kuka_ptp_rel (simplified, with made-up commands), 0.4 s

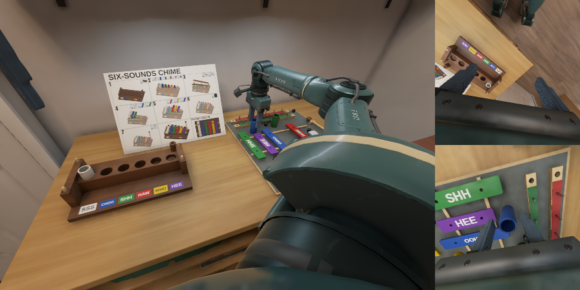R joints 83 82 -83 64 -92 91 -79, 392 -646 66, -1 -1 -100, 88 -48 0, 49. L joints 144 11 -102 83 -38 97 -111, 353 -2 369, 0 0 -100, 0 100 0, 110. Torso joints 342. Base. Head -48 38. Camera 87 -64 442, 52 -59 -62, -75 -67 0

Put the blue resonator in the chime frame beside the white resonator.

R: GRIP(24.0)
